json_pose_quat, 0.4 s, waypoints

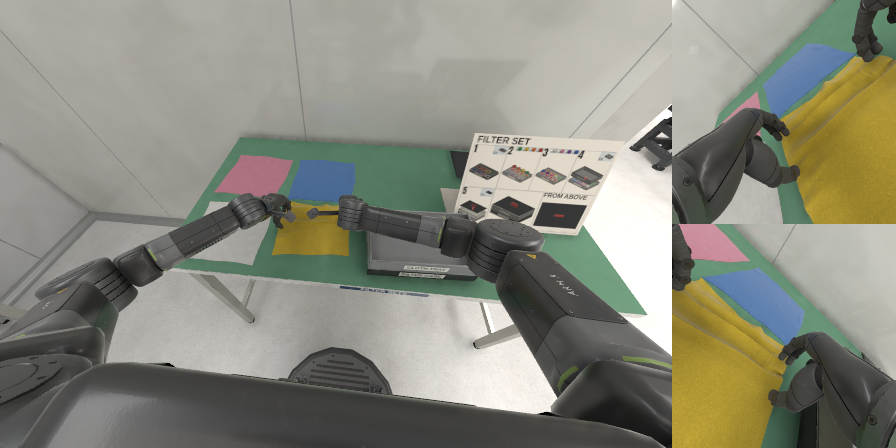R 555 30 33, 15 0 -99, 99 8 15, 49, tips 15 15 124, 24 79 126, 6 79 125, -10 40 66, -21 39 59. L 537 240 33, 14 -1 -99, -99 8 -14, 49, tips 15 -15 125, 24 -79 126, 6 -79 126, -10 -40 66, -21 -39 60. Base. Head 6 52. Camera 69 10 630, 61 6 -79, 10 -99 0
{"right": {"position": [0.555, 0.030, 0.033], "rotation": [0.054, 0.675, 0.734, 0.051], "gripper": 0.049, "thumb": [0.015, 0.015, 0.124], "index": [0.024, 0.079, 0.126], "middle": [0.006, 0.079, 0.125], "ring": [-0.010, 0.040, 0.066], "little": [-0.021, 0.039, 0.059]}, "left": {"position": [0.537, 0.240, 0.033], "rotation": [0.050, -0.675, 0.735, -0.052], "gripper": 0.049, "thumb": [0.015, -0.015, 0.125], "index": [0.024, -0.079, 0.126], "middle": [0.006, -0.079, 0.126], "ring": [-0.010, -0.040, 0.066], "little": [-0.021, -0.039, 0.060]}, "base": [0.000, 0.000, 0.000], "head": [0.105, 0.906]}

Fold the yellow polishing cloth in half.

{"right": {"position": [0.547, 0.031, 0.016], "rotation": [0.055, 0.675, 0.734, 0.052], "gripper": 0.050, "thumb": [0.015, 0.014, 0.124], "middle": [0.006, 0.079, 0.126], "ring": [-0.010, 0.041, 0.066], "little": [-0.021, 0.040, 0.059]}, "left": {"position": [0.533, 0.240, 0.017], "rotation": [0.049, -0.674, 0.735, -0.051], "middle": [0.006, -0.081, 0.125], "little": [-0.022, -0.039, 0.059]}, "head": [0.107, 0.905]}
